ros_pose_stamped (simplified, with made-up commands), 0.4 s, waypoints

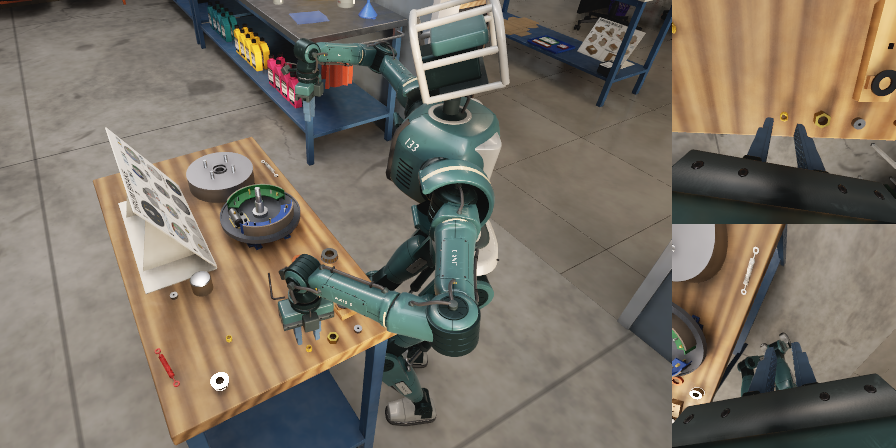R 385 -358 204, -1 1 -100, -33 -95 -1, 22. L 361 385 56, 0 0 -100, -94 -33 0, 30. Base. Camera 303 1003 947, 0 -75 -67, -100 0 1
right_pose: {position: {x: 0.3848, y: -0.3584, z: 0.2039}, orientation: {x: -0.986, y: 0.166, z: 0.005, w: 0.004}}
right_gripper: {position: 0.0224}
left_pose: {position: {x: 0.3615, y: 0.3853, z: 0.0561}, orientation: {x: 0.816, y: -0.578, z: -0.002, w: 0.001}}
left_gripper: {position: 0.0297}
base: {forward: 0.0000, left: 0.0000, turn_left: 0.000}

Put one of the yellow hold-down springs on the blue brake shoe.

right_pose: {position: {x: 0.3846, y: -0.3582, z: 0.2040}, orientation: {x: -0.986, y: 0.166, z: 0.005, w: 0.004}}
left_pose: {position: {x: 0.3609, y: 0.3860, z: 0.0157}, orientation: {x: 0.813, y: -0.582, z: 0.001, w: 0.005}}
base: {forward: 0.0001, left: -0.0002, turn_left: 0.000}
